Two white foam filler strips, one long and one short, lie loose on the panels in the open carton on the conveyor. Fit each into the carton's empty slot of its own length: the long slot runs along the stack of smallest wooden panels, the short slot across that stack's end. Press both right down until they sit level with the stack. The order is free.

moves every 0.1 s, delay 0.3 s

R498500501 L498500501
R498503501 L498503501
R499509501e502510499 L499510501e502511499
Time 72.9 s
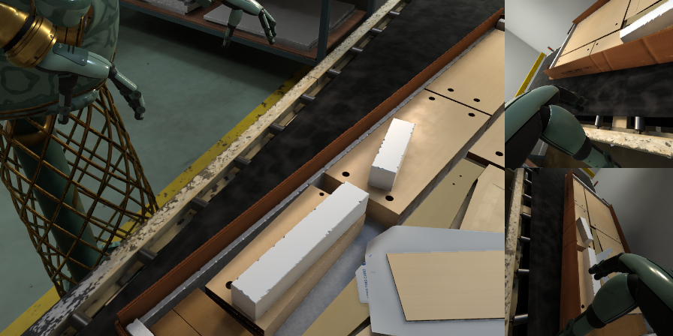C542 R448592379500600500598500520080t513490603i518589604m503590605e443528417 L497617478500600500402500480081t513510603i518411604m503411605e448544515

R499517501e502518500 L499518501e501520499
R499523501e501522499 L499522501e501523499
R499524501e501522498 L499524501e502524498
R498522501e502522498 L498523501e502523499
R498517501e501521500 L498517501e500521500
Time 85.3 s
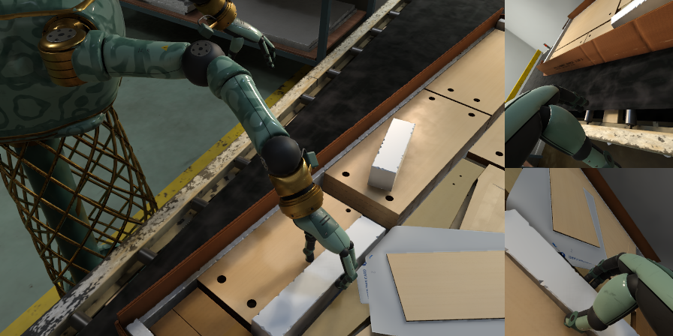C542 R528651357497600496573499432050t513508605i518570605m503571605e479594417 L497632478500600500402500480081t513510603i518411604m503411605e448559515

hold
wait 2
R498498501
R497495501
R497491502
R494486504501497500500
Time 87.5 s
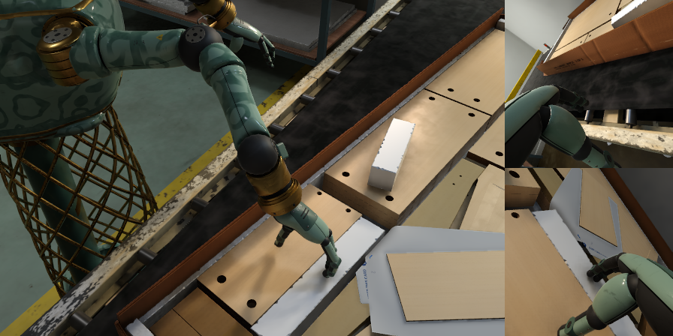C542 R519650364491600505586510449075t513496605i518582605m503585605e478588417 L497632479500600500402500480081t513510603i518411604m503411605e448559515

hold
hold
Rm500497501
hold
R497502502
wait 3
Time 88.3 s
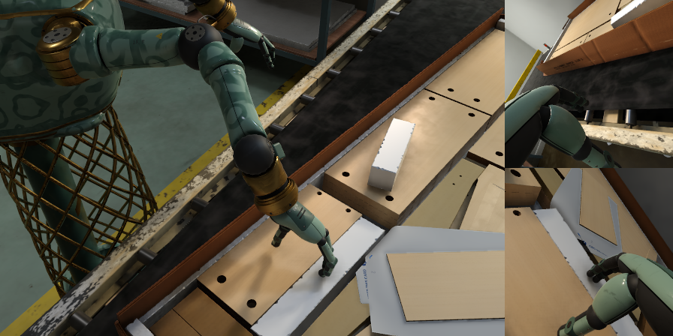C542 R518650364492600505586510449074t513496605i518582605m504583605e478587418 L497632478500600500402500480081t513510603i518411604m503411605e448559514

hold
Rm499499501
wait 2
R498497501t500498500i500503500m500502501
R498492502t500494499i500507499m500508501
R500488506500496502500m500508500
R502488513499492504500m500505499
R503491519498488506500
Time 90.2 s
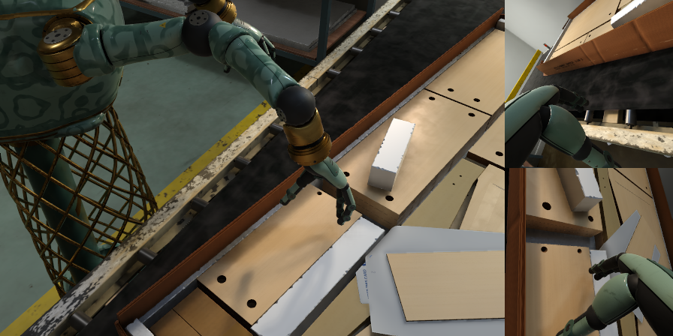C542 R525643384469594488595531495080t513490603i518589604m503590605e478586426 L497632478500600500402500480081t513510603i518411604m503411605e448559515

R505497522498485507500
R503502519498487506500
R501508515499490504500
R499514509500495502500
R497519503
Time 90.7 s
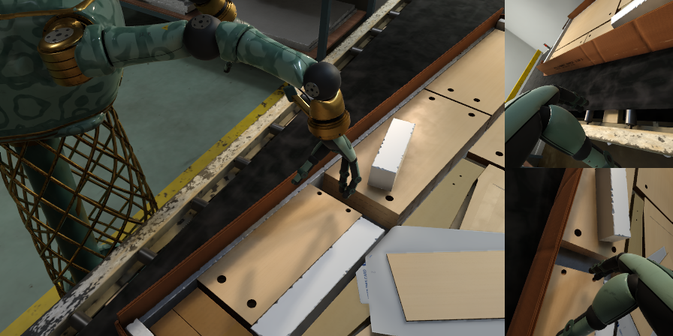C542 R529642395462588473587544520080t513490603i518589604m503590605e479588427 L497632478500600500402500480081t513510603i518411604m503411605e448559515

R496520501500500500500
R496520500
R495517500
R494513499
R493507498
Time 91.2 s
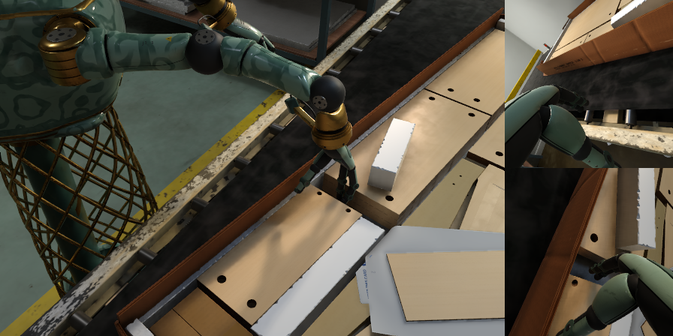C542 R530651398460587470584547526080t513490603i518589604m503590605e479594425 L497632478500600500402500480081t513510603i518411604m503411605e448559515

R492502497
R492499497
R493499497
R494499498m500497500
R495499499500500500500m500496501
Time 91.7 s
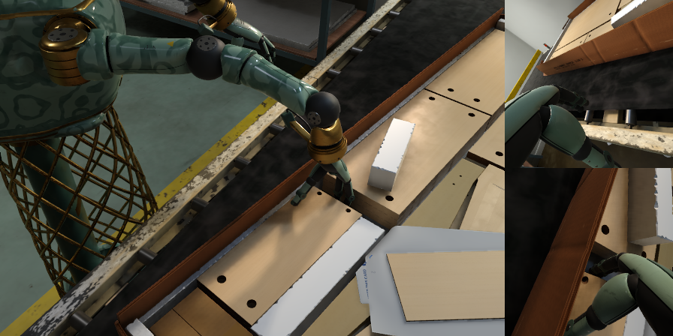C542 R529656396461587470584547526080t513490603i518589604m503591605e479596425 L497632478500600500402500480081t513510603i518411604m503411605e448559515

Rm500495501
Rm500494501
Rm499494501
R494499500m499494501
R493499499m499494501
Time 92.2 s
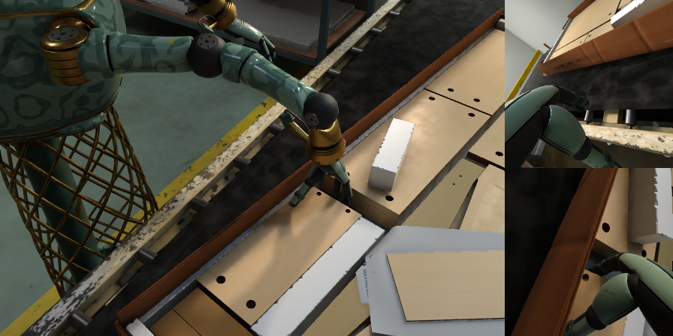C542 R528656396461587470584547527080t513490603i518589604m504593604e479596426 L497632478500600500402500480081t513510603i518411604m503411605e448559514

R494499498m499493501
R494499499
Rm499494502
R495499500m499493502
hold
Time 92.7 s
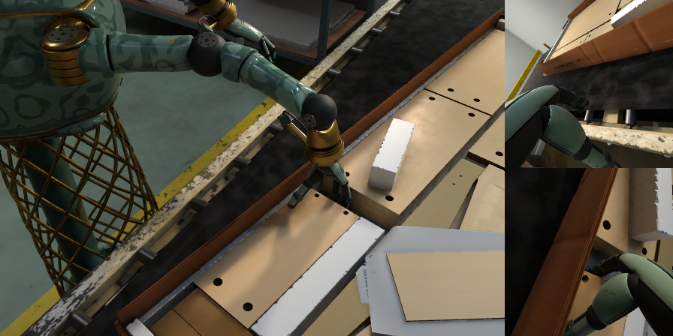C542 R527656395461587470584547527080t513490603i518589604m504591605e479595426 L497632478500600500402500480081t513510603i518411604m503411605e447558514

hold
R499498503t500506501i500495501m500497500
R503494507m500498500
R504483510501503497500t500505501i500495501
R504472510502506494500t500508501i500496501m500497500
R505470507504508491500t500511502i500494502m500495501
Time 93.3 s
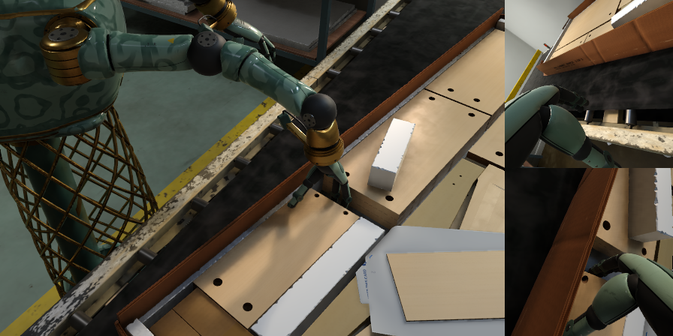C542 R528656395461587470584547527080t513491604i518588605m503590605e479595426 L497632478500600500402500480081t513510603i518411604m503411605e447558514

R505473504506510489500t500499500i500499500m500495500
R505476502506511488500t499500500i500499500m500499500
R505479501506512488500t500507500i500496500m500498500
R507482502506512488500t500499500i500502500m500499500
R510485505506512488500t500494499i500503499
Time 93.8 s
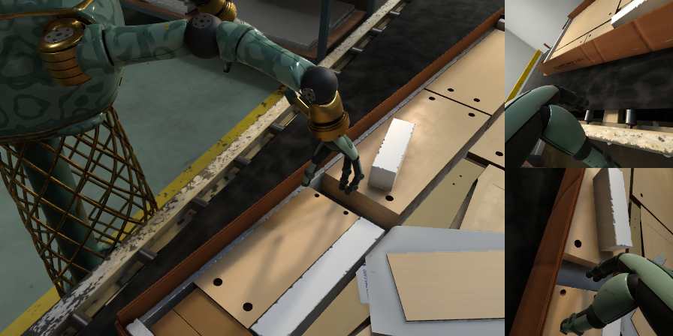C542 R532643399469593480592534518068t513502606i518580607m503585606e478588430 L497632479500600500402500480081t513510603i518411604m503411605e448559515

R513489510506511488500m500499500
R516493514506511488500
R519496515506512488500
R520498517506511488500
R520498517506511487500
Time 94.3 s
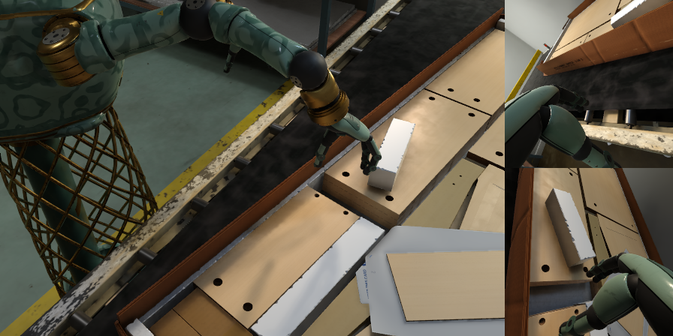C542 R539634401489599496599511499072t512498605i518582606m503583605e477582433 L497632478500600500402500480081t513510603i518411604m503411605e448559515

R520498517505512487500
R520498517506512488500
R519498518506511488500
R517499516505510489500
R514499513504508490500
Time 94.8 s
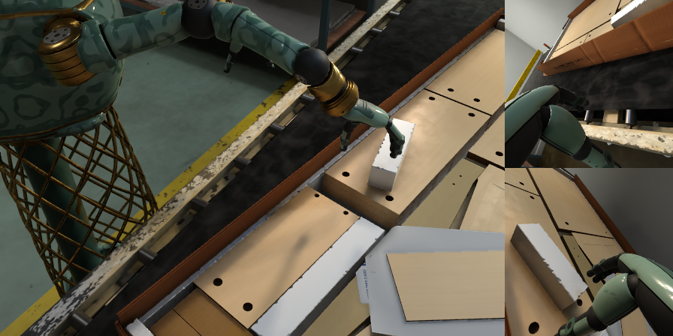C542 R552633410513599507597489476074t512496604i518582605m503583606e476584438 L497632478500600500402500480081t513510603i518411604m503411605e448559515

R509499509503505493500
R503499505502503496500
R499499502
hold
hold
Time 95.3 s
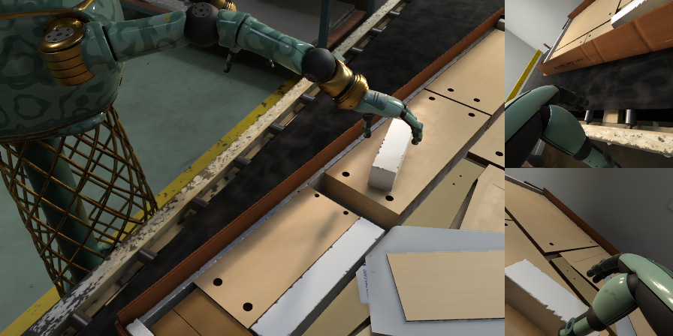C542 R563632418532594512588476459074t512496604i518582605m503583606e477589440 L497632478500600500402500480081t513510603i518411604m503411605e448559514

hold
hold
hold
R496500499
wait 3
R497507501500501499500t500505500i500495500m500496500
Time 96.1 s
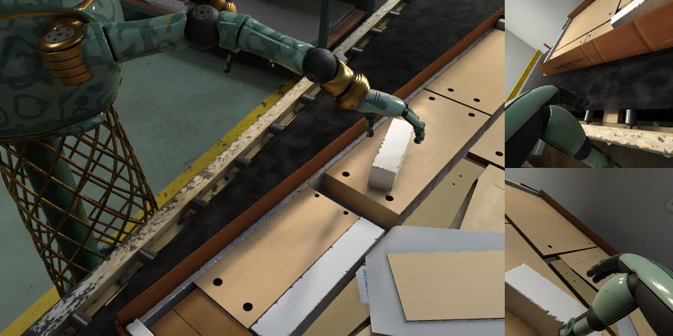C542 R564632418533593512587475458074t512496604i518582605m503583606e477590440 L497632478500600500402500480081t513510603i518411604m503411605e448559514

R497515501
R498520502t500505500i500495500m500496500
R499521502t500504500i500496500m500495500
R498518501t500503500m500495500
R497513501t500506500i500496500m500498499
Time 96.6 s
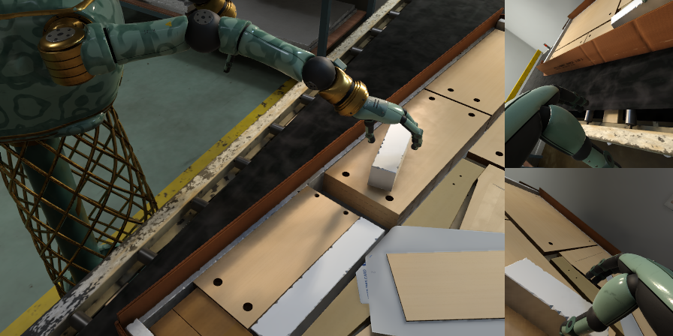C542 R564637418534593512586474457065t513500605i518578605m503579606e477592440 L497632478500600500402500480081t513510603i518411604m503411605e448559514

R496506501t500501500i500499500m500499500
Rt500508500i500495500m500497500
Rt500499500i500501500m500499500
hold
hold
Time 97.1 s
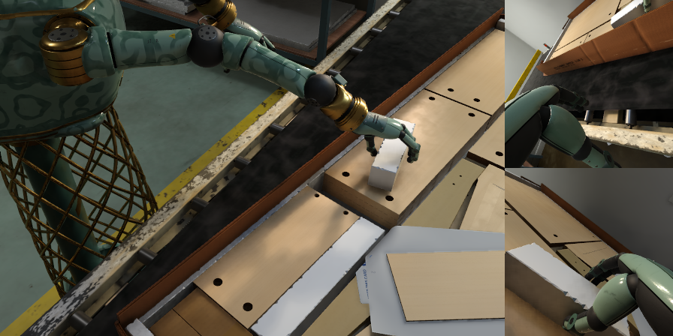C542 R566644419534593512586474457056t513506605i518573605m503575605e478597437 L497632478500600500402500480081t513510603i518411604m503411605e448559514

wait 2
Rt500504500i500495500m500495500
hold
Rt500504500i500495500m500495500
Rt500504500i500495500m500495500
Rt500504500
